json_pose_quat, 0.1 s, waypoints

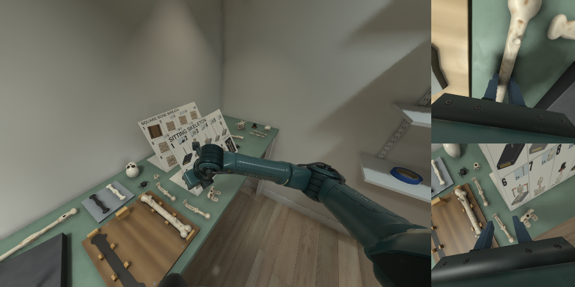R 492 -41 154, 45 20 -87, 41 -91 1, 41. L 303 620 13, 0 0 -100, 62 -79 0, 21. Base. Camera 116 -22 570, 81 -21 -55, -25 -97 0
{"right": {"position": [0.492, -0.041, 0.154], "rotation": [0.050, -0.945, -0.204, -0.249], "gripper": 0.041}, "left": {"position": [0.303, 0.620, 0.013], "rotation": [0.002, -0.946, -0.325, -0.001], "gripper": 0.021}, "base": [0.000, 0.000, 0.000]}

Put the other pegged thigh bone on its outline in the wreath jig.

{"right": {"position": [0.492, -0.041, 0.153], "rotation": [0.052, -0.945, -0.210, -0.247], "gripper": 0.040}, "left": {"position": [0.311, 0.607, 0.079], "rotation": [0.002, -0.963, -0.269, -0.002], "gripper": 0.000}, "base": [0.000, 0.000, 0.001]}
